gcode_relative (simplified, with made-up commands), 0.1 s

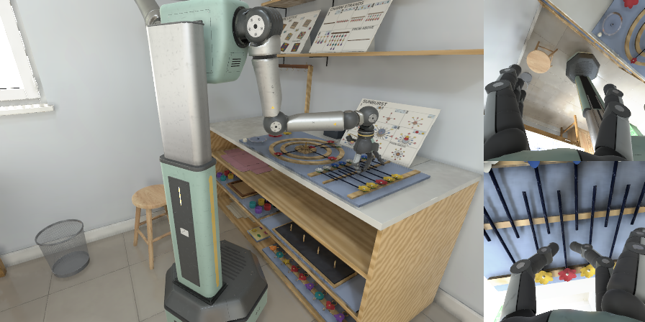R 319 -595 854, 9 -5 -99, 87 -48 10, 17, tips 0 -18 145, 23 100 131, 0 17 146, -23 100 131. L 411 330 1315, 0 0 -100, 0 -100 0, 126, tips 0 76 145, 23 -74 147, 0 -74 147, -23 -74 147. Base. Camera -792 -690 1308, 78 50 -38, 53 -85 -2

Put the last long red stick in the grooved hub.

T1 G91 G1 X0.5 Y-0.8 Z-5.9 A0.0 B0.0 C0.0 S10.6
T1 M100 (thumb) 0.0 4.5 -0.6
T1 M100 (middle) 0.0 -4.7 0.1
